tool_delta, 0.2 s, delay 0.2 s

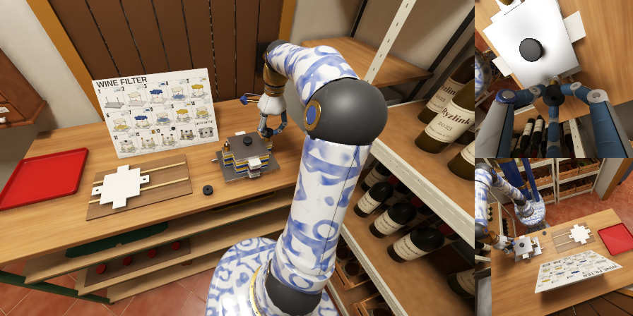R 110 445 535, 0 100 -1, 62 0 79, 28, tips 0 -22 145, 19 10 146, -20 11 146. Base. Camera 593, 0 74 67, 100 0 0

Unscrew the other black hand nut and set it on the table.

R499500497500500389485t500516492i476488486m525486485 B500500500
